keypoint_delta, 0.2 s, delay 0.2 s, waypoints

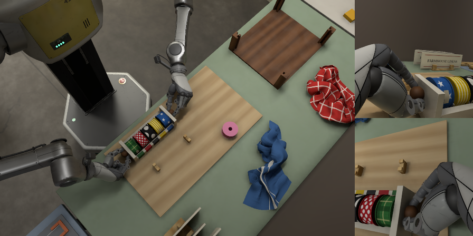R -188 1038 241, 34 55 76, 60 50 -63, 10, tips 15 32 134, 17 67 135, 7 48 68, -11 45 61. L -16 1035 412, -35 57 -74, -61 46 65, 10, tips 16 -32 134, 16 -68 135, 7 -48 68, -11 -46 60. Base. Camera 1093, 0 94 35, 100 0 0

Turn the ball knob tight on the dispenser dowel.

R508508491490487508475483523t502522493i504479492m500500500r500502500 L490509511526483474511486490t502479493i504522492m500500500r500499500 B499500500
